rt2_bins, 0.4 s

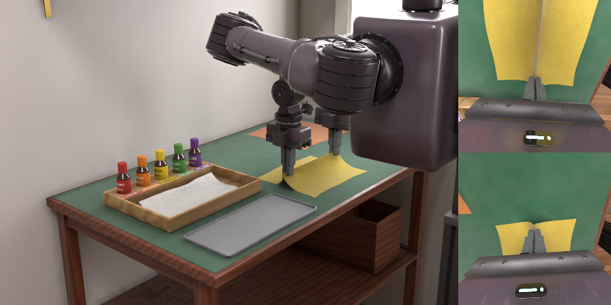R 417 -301 42, 0 1 -100, -100 5 0, 2. L 427 -99 41, 0 0 -100, -100 4 0, 2. Base. Camera -445 1079 598, 64 -70 -33, -74 -67 -3

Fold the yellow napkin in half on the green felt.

0 139 128 155 128 128 128 255 139 128 155 128 128 128 251 128 128 128
